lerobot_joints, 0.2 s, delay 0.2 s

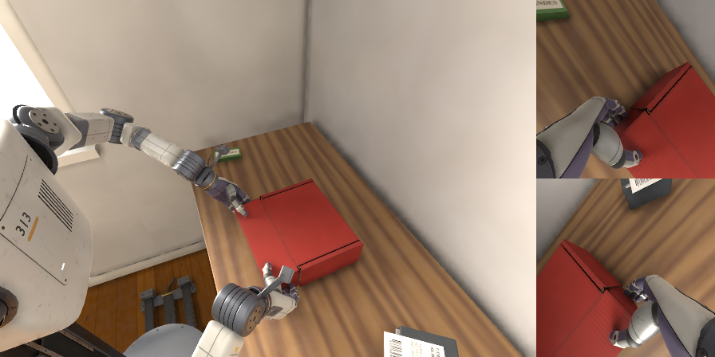R joints 9 26 -30 118 23 -74 123, 491 -72 64, 28 82 -50, 46 -57 -68, 70, tips 15 4 124, 21 89 126, 4 89 124, -12 90 122, -27 91 108. L joints 25 58 -55 123 31 -58 150, 480 172 65, 37 -76 -54, -40 -65 65, 64, tips 16 -7 124, 21 -87 126, 4 -85 125, -12 -81 122, -28 -83 109. Torso joints 782. Camera 383 -387 735, 21 69 -69, 94 -35 -6
{"right_j1.pos": 9.1, "right_j2.pos": 25.7, "right_j3.pos": -30.4, "right_j4.pos": 118.2, "right_j5.pos": 23.4, "right_j6.pos": -74.4, "right_j7.pos": 122.7, "right_grip.pos": 73, "right_thumb_x.pos": 14.9, "right_thumb_y.pos": 4.4, "right_thumb_z.pos": 124.4, "right_index_x.pos": 20.6, "right_index_y.pos": 89.3, "right_index_z.pos": 125.7, "right_middle_x.pos": 3.6, "right_middle_y.pos": 89.1, "right_middle_z.pos": 124.5, "right_ring_x.pos": -12.2, "right_ring_y.pos": 89.7, "right_ring_z.pos": 121.6, "right_little_x.pos": -27.4, "right_little_y.pos": 91.5, "right_little_z.pos": 108.4, "left_j1.pos": 25.1, "left_j2.pos": 58.3, "left_j3.pos": -55.0, "left_j4.pos": 122.9, "left_j5.pos": 30.5, "left_j6.pos": -57.8, "left_j7.pos": 150.3, "left_grip.pos": 67, "left_thumb_x.pos": 16.5, "left_thumb_y.pos": -7.2, "left_thumb_z.pos": 124.4, "left_index_x.pos": 21.3, "left_index_y.pos": -86.9, "left_index_z.pos": 125.6, "left_middle_x.pos": 4.0, "left_middle_y.pos": -85.5, "left_middle_z.pos": 124.9, "left_ring_x.pos": -12.3, "left_ring_y.pos": -81.0, "left_ring_z.pos": 121.7, "left_little_x.pos": -27.6, "left_little_y.pos": -82.7, "left_little_z.pos": 109.4, "t1.pos": 781.9}

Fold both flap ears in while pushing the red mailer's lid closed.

{"right_j1.pos": 9.1, "right_j2.pos": 26.2, "right_j3.pos": -30.6, "right_j4.pos": 118.1, "right_j5.pos": 23.9, "right_j6.pos": -73.4, "right_j7.pos": 123.1, "right_grip.pos": 72, "right_thumb_x.pos": 14.9, "right_thumb_y.pos": 4.5, "right_thumb_z.pos": 124.4, "right_index_x.pos": 21.6, "right_index_y.pos": 89.3, "right_index_z.pos": 124.7, "right_middle_x.pos": 3.7, "right_middle_y.pos": 89.0, "right_middle_z.pos": 125.4, "right_ring_x.pos": -12.2, "right_ring_y.pos": 90.3, "right_ring_z.pos": 121.4, "right_little_x.pos": -27.4, "right_little_y.pos": 91.6, "right_little_z.pos": 108.7, "left_j1.pos": 24.8, "left_j2.pos": 58.6, "left_j3.pos": -54.8, "left_j4.pos": 122.5, "left_j5.pos": 30.9, "left_j6.pos": -56.2, "left_j7.pos": 149.9, "left_grip.pos": 65, "left_thumb_x.pos": 14.5, "left_thumb_y.pos": -7.7, "left_thumb_z.pos": 124.4, "left_index_x.pos": 21.3, "left_index_y.pos": -86.9, "left_index_z.pos": 125.7, "left_middle_x.pos": 4.1, "left_middle_y.pos": -85.5, "left_middle_z.pos": 124.9, "left_ring_x.pos": -12.3, "left_ring_y.pos": -80.8, "left_ring_z.pos": 121.7, "left_little_x.pos": -27.6, "left_little_y.pos": -83.5, "left_little_z.pos": 109.4, "t1.pos": 781.6}
